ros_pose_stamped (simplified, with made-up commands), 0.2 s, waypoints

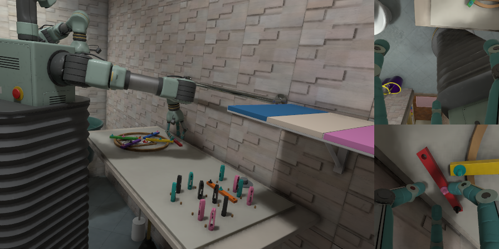R 537 -399 889, 21 -13 -97, 23 97 -8, 40, tips 0 -28 146, 24 14 146, -24 14 147. L 326 54 1166, 0 0 -100, 0 -100 0, 142, tips 0 82 147, 71 -41 147, -71 -41 147. Base. Camera -641 -867 1279, 91 33 -25, 36 -93 10
right_pose: {position: {x: 0.5366, y: -0.3989, z: 0.8894}, orientation: {x: 0.108, y: 0.986, z: -0.055, w: 0.111}}
right_gripper: {position: 0.0399}
right_thumb: {thumb_x: 0.0000, thumb_y: -0.0281, thumb_z: 0.1463}
right_index: {index_x: 0.0239, index_y: 0.0142, index_z: 0.1464}
right_middle: {middle_x: -0.0240, middle_y: 0.0141, middle_z: 0.1467}
left_pose: {position: {x: 0.3263, y: 0.0535, z: 1.1657}, orientation: {x: -1.000, y: 0.000, z: 0.001, w: 0.001}}
left_gripper: {position: 0.1421}
left_thumb: {thumb_x: 0.0000, thumb_y: 0.0820, thumb_z: 0.1466}
left_index: {index_x: 0.0711, index_y: -0.0410, index_z: 0.1465}
left_middle: {middle_x: -0.0711, middle_y: -0.0411, middle_z: 0.1465}
base: {forward: 0.0000, left: 0.0000, turn_left: 0.000}

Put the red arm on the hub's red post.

right_pose: {position: {x: 0.5366, y: -0.3989, z: 0.8814}, orientation: {x: 0.109, y: 0.991, z: -0.032, w: 0.074}}
right_gripper: {position: 0.0395}
right_thumb: {thumb_x: 0.0000, thumb_y: -0.0287, thumb_z: 0.1468}
right_index: {index_x: 0.0231, index_y: 0.0140, index_z: 0.1463}
right_middle: {middle_x: -0.0242, middle_y: 0.0141, middle_z: 0.1467}
left_pose: {position: {x: 0.3259, y: 0.0540, z: 1.1658}, orientation: {x: -1.000, y: 0.000, z: 0.001, w: 0.000}}
base: {forward: -0.0001, left: 0.0001, turn_left: 0.000}
